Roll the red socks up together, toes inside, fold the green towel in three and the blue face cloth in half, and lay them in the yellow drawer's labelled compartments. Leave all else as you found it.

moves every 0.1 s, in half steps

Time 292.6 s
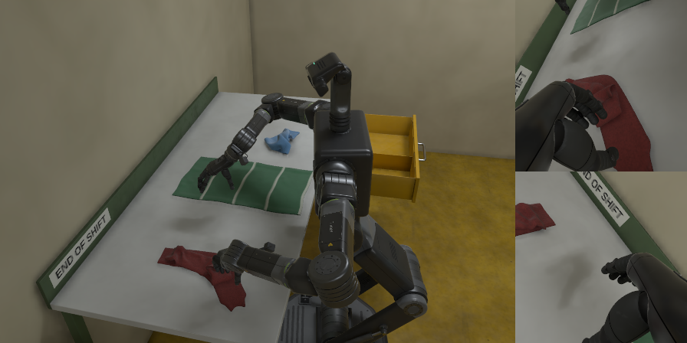C534 R448748596491600498402491480096t515488623i521606624m504606625r488606622l472604602e507702676 L469757493498600505538505408040t515481624i521426625m504425625r487425622l473423610e533685421

hold
hold
R500500502
hold
R500500502
R500500502
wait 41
L502500502
L502508502
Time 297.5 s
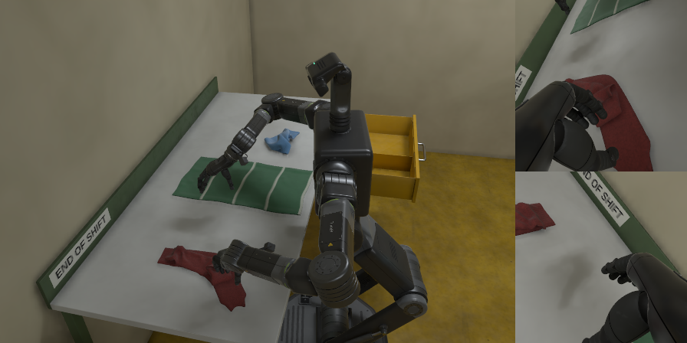C534 R448748597491600498402491480096t515488623i521606624m504606625r488606622l472604602e507702676 L469757493498600505538505408040t515481624i521426625m504425625r487425622l473423610e533685421

L502522502
L500542500498500500500
L500560500
L500568502
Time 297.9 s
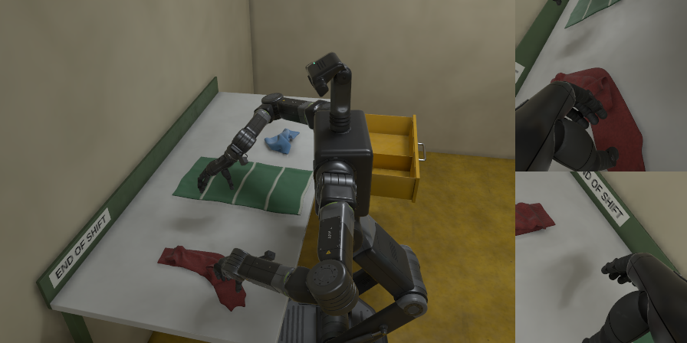C534 R448748597491600498402491480096t515488623i521606624m504606625r488606622l472604602e507702676 L469767493498600504538504408040t515481624i521426625m504425625r487425622l473423610e532692421

L500564502
L502550502
L502532502498500500500
L502516502
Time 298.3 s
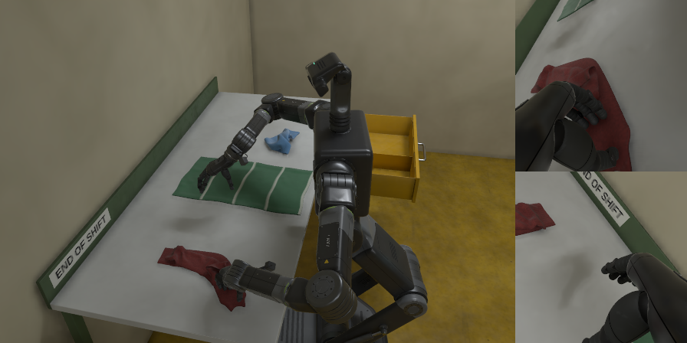C534 R448748596491600498402491480096t515488623i521606624m504606625r488606622l472604602e507702676 L469777493499600504538504408040t515481624i521426625m504425625r487425622l473423610e532701423

L500504500
Lr500502500
Lt500496500i500502500m500502500r500506500l500506500
L500498502t500492499i500504500m500503500
